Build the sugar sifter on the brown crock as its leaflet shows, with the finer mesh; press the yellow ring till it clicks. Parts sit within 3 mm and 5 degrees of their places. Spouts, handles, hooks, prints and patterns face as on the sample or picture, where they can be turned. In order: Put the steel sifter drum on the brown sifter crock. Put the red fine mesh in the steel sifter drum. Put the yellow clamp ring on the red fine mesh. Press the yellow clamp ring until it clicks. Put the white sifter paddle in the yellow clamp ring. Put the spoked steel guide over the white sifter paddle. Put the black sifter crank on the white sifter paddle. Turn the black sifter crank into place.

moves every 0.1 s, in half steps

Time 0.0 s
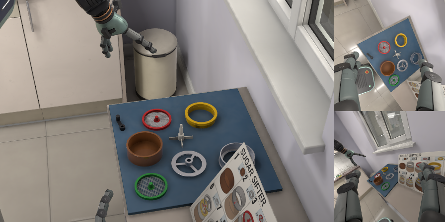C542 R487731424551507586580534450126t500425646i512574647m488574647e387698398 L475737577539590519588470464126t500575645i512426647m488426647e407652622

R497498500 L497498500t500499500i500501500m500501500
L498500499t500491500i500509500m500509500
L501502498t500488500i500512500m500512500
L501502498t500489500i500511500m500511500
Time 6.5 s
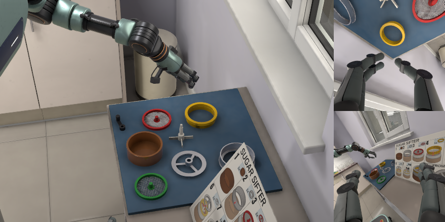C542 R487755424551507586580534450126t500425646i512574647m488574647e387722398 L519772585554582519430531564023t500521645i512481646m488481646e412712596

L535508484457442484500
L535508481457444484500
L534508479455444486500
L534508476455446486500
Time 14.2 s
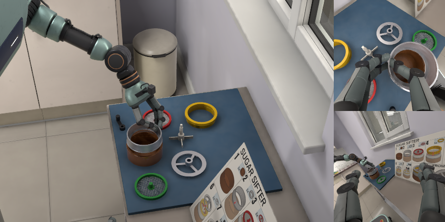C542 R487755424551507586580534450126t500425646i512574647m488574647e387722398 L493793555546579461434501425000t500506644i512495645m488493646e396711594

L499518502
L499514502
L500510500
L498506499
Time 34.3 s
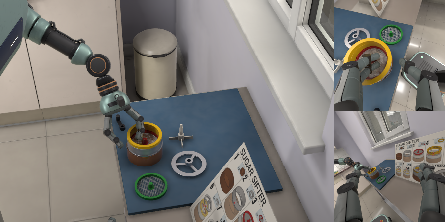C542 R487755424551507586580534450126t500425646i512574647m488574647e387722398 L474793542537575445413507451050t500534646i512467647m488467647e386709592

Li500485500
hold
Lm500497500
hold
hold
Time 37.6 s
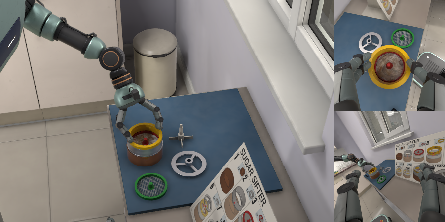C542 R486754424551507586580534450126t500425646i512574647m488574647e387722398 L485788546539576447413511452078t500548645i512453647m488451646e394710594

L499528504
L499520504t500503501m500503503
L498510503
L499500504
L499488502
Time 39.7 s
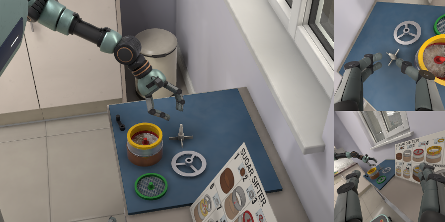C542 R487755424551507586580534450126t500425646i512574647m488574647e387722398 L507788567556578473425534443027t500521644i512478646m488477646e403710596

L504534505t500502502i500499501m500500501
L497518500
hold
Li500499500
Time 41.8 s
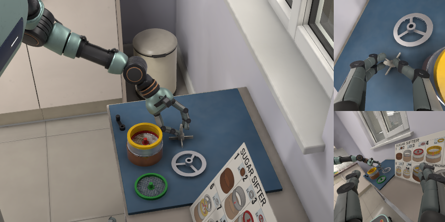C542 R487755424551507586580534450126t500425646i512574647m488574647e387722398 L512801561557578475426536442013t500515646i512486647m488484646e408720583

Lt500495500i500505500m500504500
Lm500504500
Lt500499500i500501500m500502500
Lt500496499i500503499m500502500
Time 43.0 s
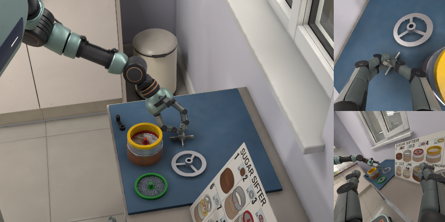C542 R487755424551507586580534450126t500425646i512574647m488574647e387722398 L512801561557578475426536442001t500509645i512493646m488488646e408720583

L500488500t500499500
L499472502i500499500m500502499
L497450500
L497428500501498498500t500499500
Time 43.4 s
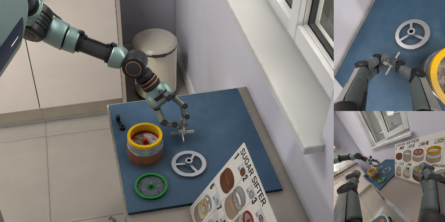C542 R487755424551507586580534450126t500425646i512574647m488574647e387722398 L512793561558578475427536442002t500510645i512493646m488488646e406718586

L492412497501496498500m500501500
L482408491500494500500
L460424477500494500500
L435446463501494498500t500500499i500499501
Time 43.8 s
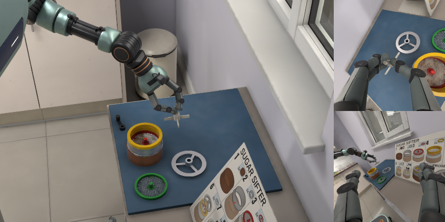C542 R487755424551507586580534450126t500425646i512574647m488574647e387722398 L506775558559578478429537440003t500510646i512492646m488487647e401710596

L420470453501494498500
L415486449501494498500
L423500453500494500500t500499500
L432510460500494500500t500498500i500501499m500502499
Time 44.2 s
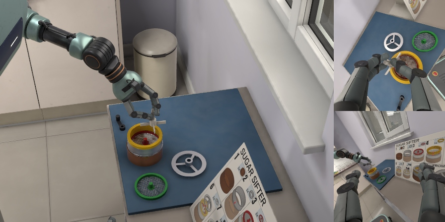C542 R487755424551507586580534450126t500425646i512574647m488574647e387722398 L489773548560578482432537436004t500511645i512491647m488488647e384709590

L458518475m500503499
L482520491
L494514498m500502499
hold
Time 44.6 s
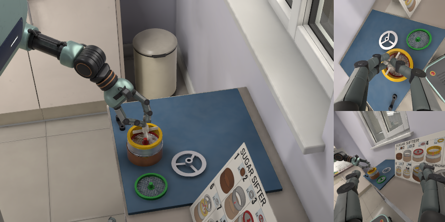C542 R487755424551507586580534450126t500425646i512574647m488574647e387722398 L485777545561578482433538436003t500510646i512493646m488488646e377711582

L500500500500498500500
Lt500499500m500501500
L497498500500500500500
L499498502i500499501
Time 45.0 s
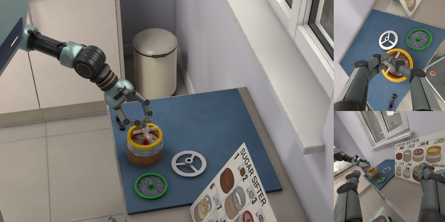C542 R487755424551507586580534450126t500425646i512574647m488574647e387722398 L485777545561578483433538436003t500510646i512493646m488488647e377711581

hold
hold
hold
L497504500496502502500
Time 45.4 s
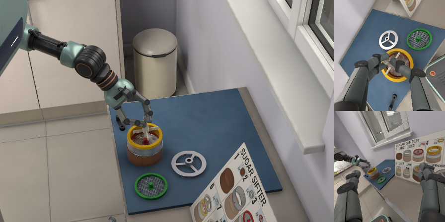C542 R487755424551507586580534450126t500425646i512574647m488574647e387722398 L485777545560578482433537436004t500510646i512491647m488488647e377711581

L497510500492504504500
L497516500
L499522502
L498522499497500500500
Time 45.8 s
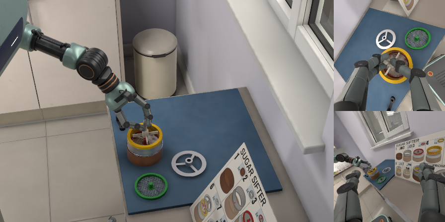C542 R487755424551507586580534450126t500425646i512574647m488574647e387722398 L485781545559578479432534435004t500510646i512491647m488488647e379711582

L497522500
L499522502500500500500
L499520502
L497516500
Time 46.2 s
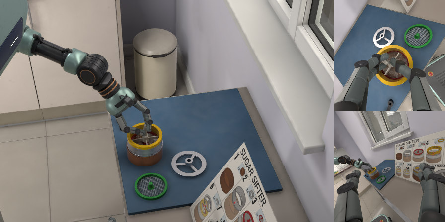C542 R487755424551507586580534450126t500425646i512574647m488574647e387722398 L485786545559578478431533435004t500510646i512491647m488488647e379713580

L496510499
L496508499
L497508500
L499504502
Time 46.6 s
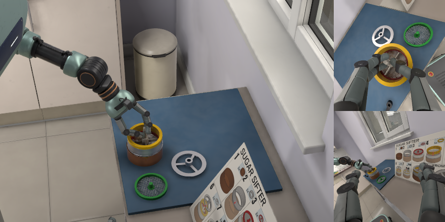C542 R487755424551507586580534450126t500425646i512574647m488574647e387722398 L484788545559578478431534435003t500510646i512491647m488488647e379713578

hold
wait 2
Lm500501500
Lt500500499
Lt500501500i500499500m500499500
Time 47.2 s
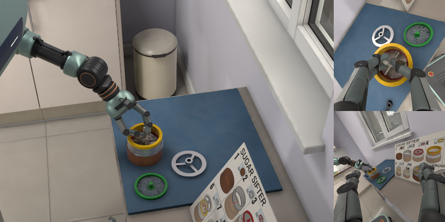C542 R487755424551507586580534450126t500425646i512574647m488574647e387722398 L484788545559578478431534435004t500510646i512491647m488487647e379713579

Lt500503500i500497500m500498500
Lt500504500i500496500m500496500
Lt500505500i500495500m500495500
Lt500512500i500488500m500489500
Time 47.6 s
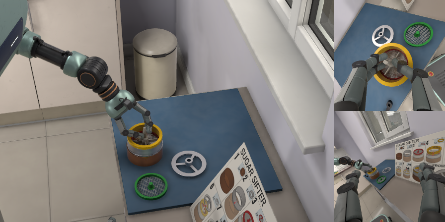C542 R487755424551507586580534450126t500425646i512574647m488574647e387722398 L484788545559578478431533435012t500515646i512487647m488483647e379713579

Lt500514500i500486500m500488500
Lt500511500i500488500m500492500
hold
hold
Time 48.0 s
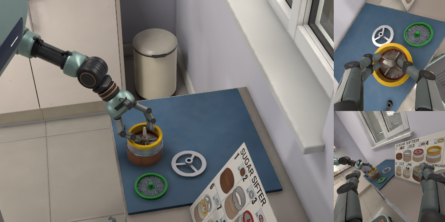C542 R487755424551507586580534450126t500425646i512574647m488574647e387722398 L484788545559578478431533435036t500527646i512474647m488474647e379713579

hold
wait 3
L495486504
L494472505
L497454508499496502500
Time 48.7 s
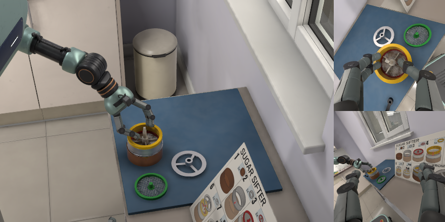C542 R487755424551507586580534450126t500425646i512574647m488574647e387722398 L483784546558578478432533435036t500527646i512474647m488474647e378712581

L508444506496490505500
L535468491494482508500
L563498478491474511500
L577510469491468515500
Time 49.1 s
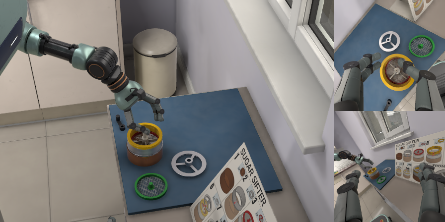C542 R487754424551507586580534450126t500425646i512574647m488574647e387722398 L493780544556581483441525423036t500527646i512474647m488474647e384716579

L579514467489468517500
L573518468488468516500
L565522472489468514500
L553532478491470515500
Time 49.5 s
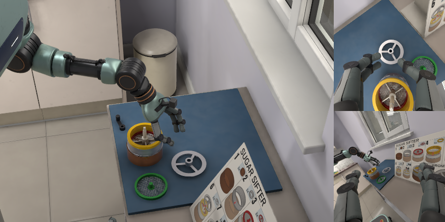C542 R487755424551507586580534450126t500425646i512574647m488574647e387722398 L509785537549587489459512410036t500527646i512474647m488474647e401726562

L541542483491470515500
L529550489489470514500
L514552495490474513500
L504542498494482508500
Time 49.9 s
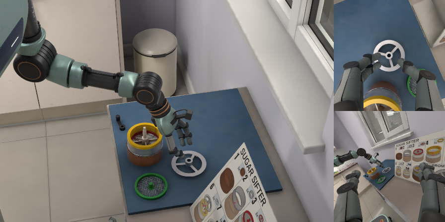C542 R487755424551507586580534450126t500425646i512574647m488574647e387722398 L514796535541591492478501402036t500527646i512474647m488474647e412728554

L500526500496490505500
L499512502499494502500
L499502502500498500500
hold
hold
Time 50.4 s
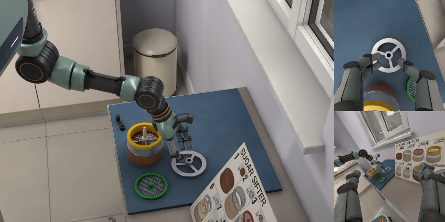C542 R487755424551507586580534450126t500425646i512574647m488574647e387722398 L514799535540591493481500402036t500527646i512474647m488474647e414728553

hold
hold
L504514501t500497499i500502499m500503499
L512530501t500494499i500505499m500506499
L513532500t500498499i500502499m500502499
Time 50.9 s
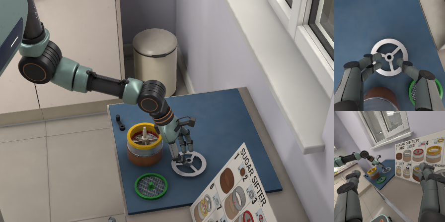C542 R487755424551507586580534450126t500425646i512574647m488574647e387722398 L516803535540591493481500402030t500524645i512476646m488477646e416728553

L511530499t500500501i500501500
L508522499m500498500
L503514500t500501501i500499501
L500504500
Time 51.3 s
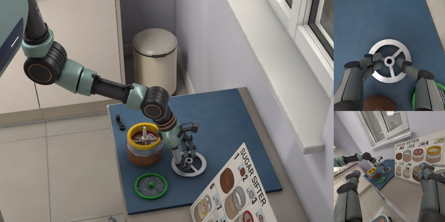C542 R487755424551507586580534450126t500425646i512574647m488574647e387722398 L518808534540591493481500402032t500525646i512476647m488476646e420728551

hold
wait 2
Lt500490500i500509500m500507501
Lt500488500i500512500m500511501
Lt500494499m500511500
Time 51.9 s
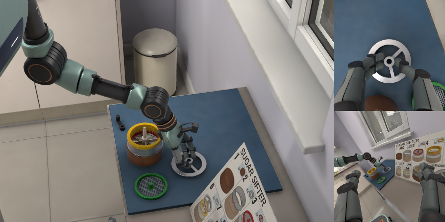C542 R487755424551507586580534450126t500425646i512574647m488574647e387722398 L518808534540591493481500402017t500517646i512483647m488483647e420728551

Lm500506499
Lt500496499i500502499m500502499
Lt500489497i500504498m500503498
Lt500483494i500507496m500507497
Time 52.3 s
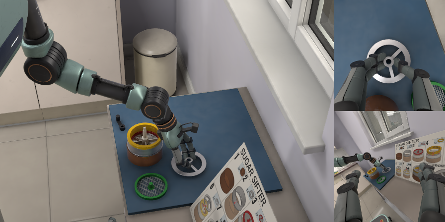C542 R487755424551507586580534450126t500425646i512574647m488574647e387722398 L518808534540591493481500402013t500515646i512485647m488484647e420728551

Lt500483492i500511495m500511495
Lt500486494m500511496
hold
Lt500491496i500509497m500508497
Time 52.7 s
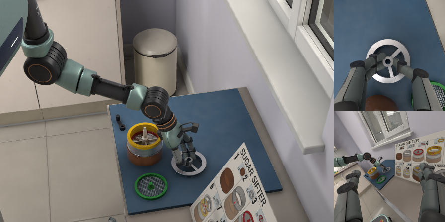C542 R487755424551507586580534450126t500425646i512574647m488574647e387722398 L518808534540591493481500402012t500514645i512485646m488485646e420728551

hold
L500492500
L499478502t500490496
L499452502500504500500
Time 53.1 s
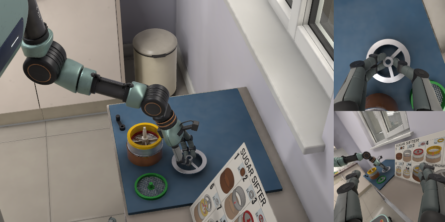C542 R487755424551507586580534450126t500425646i512574647m488574647e387722398 L518804534540591492481500402012t500514645i512485646m488485646e419728552

L499422502500510500500
L496402502502514501500t500488495i500510497m500510497
L489392504502518501500t500486494i500511496m500511496
L471400511502522501500t500485494i500512496m500512496
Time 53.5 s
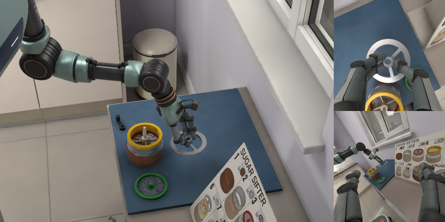C542 R487755424551507586580534450126t500425646i512574647m488574647e387722398 L516783535539591489469501405012t500514645i512486646m488485646e416728556

L443422524502524501500
L419448533502524501500m500511496
L402474538502522501500t500486494i500511496
L398492537502522501500
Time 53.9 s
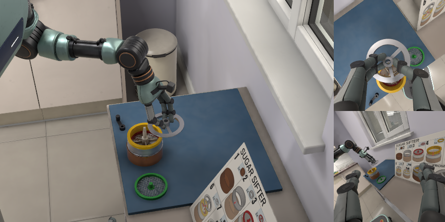C542 R487755424551507586580534450126t500425646i512574647m488574647e387722398 L497773542535592484453502412011t500514645i512486647m488485646e403723573

L406502533502520501500t500487495m500510496
L428512528500518500500t500488495i500510496
L459522517500512500500
L484520508502506501500m500509497
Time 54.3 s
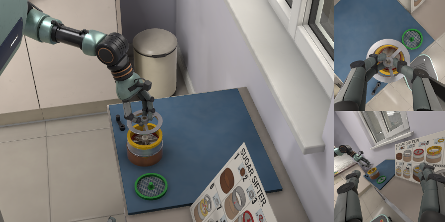C542 R487755424551507586580534450126t500425646i512574647m488574647e387722398 L484777547533592480443503418012t500514645i512486646m488485646e392714588

L494510501
hold
hold
hold
L501504498500504503500
